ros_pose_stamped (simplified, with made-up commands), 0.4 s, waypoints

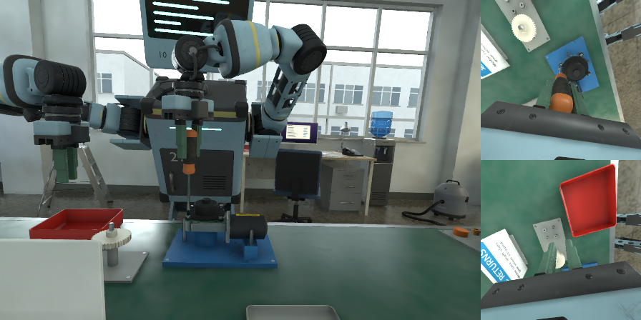R 441 -250 188, 1 0 -100, -100 2 -1, 19. L 440 20 249, 0 0 -100, -76 64 0, 29. Base. Camera 995 107 318, -99 6 -15, 5 100 4
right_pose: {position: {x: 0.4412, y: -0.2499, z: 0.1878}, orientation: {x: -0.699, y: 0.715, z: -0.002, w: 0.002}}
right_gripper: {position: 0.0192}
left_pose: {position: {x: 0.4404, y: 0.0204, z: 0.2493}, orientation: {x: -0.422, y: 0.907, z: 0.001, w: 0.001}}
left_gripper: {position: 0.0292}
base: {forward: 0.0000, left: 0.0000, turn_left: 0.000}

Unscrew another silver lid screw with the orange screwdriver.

right_pose: {position: {x: 0.4415, y: -0.2499, z: 0.1875}, orientation: {x: -0.699, y: 0.715, z: -0.002, w: 0.002}}
left_pose: {position: {x: 0.4410, y: 0.0218, z: 0.2554}, orientation: {x: -0.092, y: 0.996, z: 0.002, w: 0.002}}
left_gripper: {position: 0.0004}
base: {forward: 0.0001, left: -0.0003, turn_left: 0.000}
